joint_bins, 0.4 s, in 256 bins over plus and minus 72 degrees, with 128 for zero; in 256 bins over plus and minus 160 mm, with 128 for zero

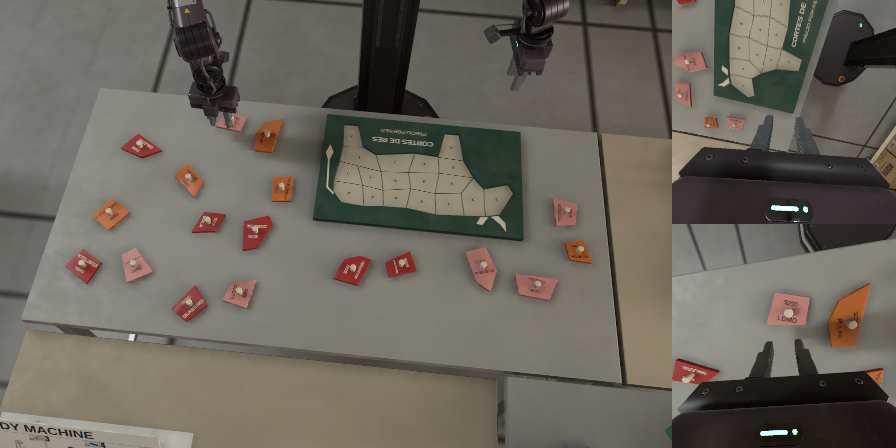R joints 88 85 -105 105 -72 -5 117, 379 -438 63, 1 0 -100, 13 99 0, 30. L joints 148 49 -133 121 -77 33 -113, 406 239 293, 0 -1 -100, -100 -8 0, 30. Torso joints 740. Base. Camera 1293 -131 1345, -44 -1 -90, -3 100 1

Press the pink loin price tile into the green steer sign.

124 136 127 141 132 122 132 70 128 128 128 128 128 128 128 71 128 128 128 128
